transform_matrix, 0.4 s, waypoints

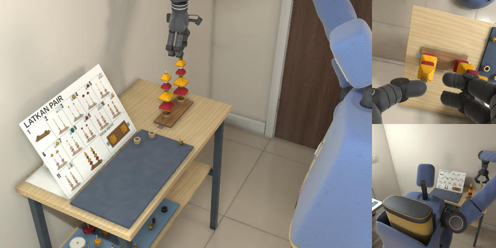R 785 -319 1021, 0 0 -100, -14 99 0, 21, tips 0 -22 158, 15 21 160, -15 21 160. Base. Camera -2 1176 1945, 36 -71 -60, -89 -46 1
matrix: -0.991 -0.136 0.002 0.785 -0.136 0.991 0.004 -0.319 -0.002 0.003 -1.000 1.021; gripper: 0.021; thumb: 0.000 -0.022 0.158; index: 0.015 0.021 0.160; middle: -0.015 0.021 0.160
base: 0.000 0.000 0.000

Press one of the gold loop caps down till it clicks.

matrix: -0.991 -0.136 -0.001 0.781 -0.136 0.991 0.004 -0.291 0.001 0.004 -1.000 1.008; gripper: 0.020; thumb: 0.000 -0.022 0.159; middle: -0.015 0.022 0.160
